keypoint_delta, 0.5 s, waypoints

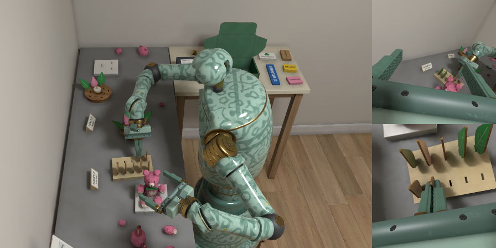R -115 1307 1168, 10 83 -54, -98 0 -17, 2. L -31 1071 821, -79 8 61, 61 -5 79, 110. Base. Camera 1363, 5 69 72, 100 -7 0

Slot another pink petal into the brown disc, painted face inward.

R497437507496499499505499500 L499501500501499500501499500 B500500500
